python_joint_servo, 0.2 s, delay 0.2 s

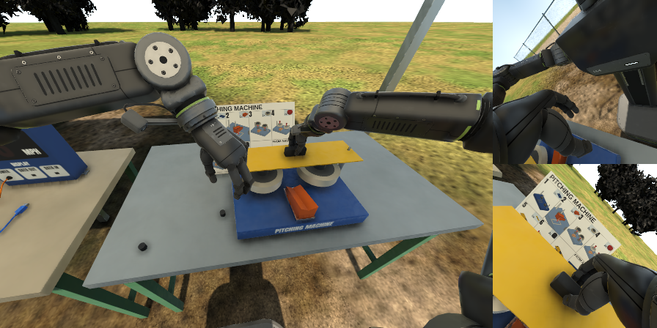R joints 126 54 -124 109 78 -56 55, 554 -232 215, 0 0 -100, 100 7 0, 16, tips 12 24 104, 18 53 105, 3 52 105, -10 52 103, -23 50 92. L joints 116 30 -91 106 146 -74 -57, 345 -2 310, 0 0 -100, 65 76 0, 48, tips 13 -9 105, 20 -70 106, 5 -70 106, -8 -34 55, -18 -33 50. Torso joints 644. Base. Camera 137 -12 542, 74 -10 -66, -13 -99 0
right.servo_j([2.207, 0.943, -2.157, 1.908, 1.368, -0.986, 0.963])
right.gripper.move(0.016)
right.move_thumb(0.012, 0.024, 0.104)
right.move_index(0.018, 0.053, 0.105)
right.move_middle(0.003, 0.052, 0.105)
right.move_ring(-0.010, 0.052, 0.103)
right.move_little(-0.023, 0.050, 0.092)
left.servo_j([2.031, 0.525, -1.589, 1.842, 2.546, -1.294, -1.000])
left.gripper.move(0.048)
left.move_thumb(0.013, -0.009, 0.105)
left.move_index(0.020, -0.070, 0.106)
left.move_middle(0.005, -0.070, 0.106)
left.move_ring(-0.008, -0.034, 0.055)
left.move_little(-0.018, -0.033, 0.050)
torso.move(0.644)
base.move(0.000, 0.000, 0.000)

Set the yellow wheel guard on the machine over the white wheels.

right.servo_j([2.204, 0.941, -2.157, 1.907, 1.366, -0.984, 0.964])
right.gripper.move(0.020)
right.move_thumb(0.013, 0.021, 0.105)
right.move_index(0.017, 0.055, 0.106)
right.move_middle(0.003, 0.055, 0.105)
right.move_ring(-0.010, 0.054, 0.103)
right.move_little(-0.023, 0.053, 0.092)
left.servo_j([2.040, 0.572, -1.633, 1.880, 2.491, -1.197, -0.882])
left.gripper.move(0.045)
left.move_index(0.020, -0.069, 0.106)
left.move_middle(0.005, -0.068, 0.105)
left.move_ring(-0.008, -0.034, 0.056)
left.move_little(-0.018, -0.033, 0.051)
